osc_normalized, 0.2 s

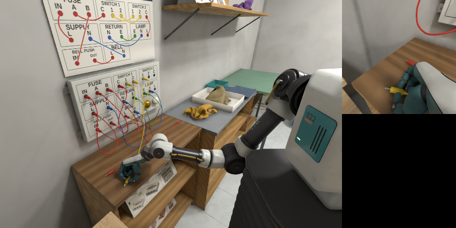R 603 -185 797, 20 50 -84, 95 -31 3, 2, tips 18 33 106, 19 56 108, 7 44 73, -10 40 65, -21 39 58. Base. Camera 405 329 1404, 1 -88 -47, -100 -1 0

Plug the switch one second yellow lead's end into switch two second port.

[0.000, 0.000, 0.000, 0.000, 0.000, 0.000, 1.00, 0.001, 0.010, 0.002, 0.001, -0.012, 0.001, 0.000, 0.000, -0.007, 0.000, 0.000, -0.007, 0.005, 0.000, -0.007, 0.000, 0.000, 0.000]
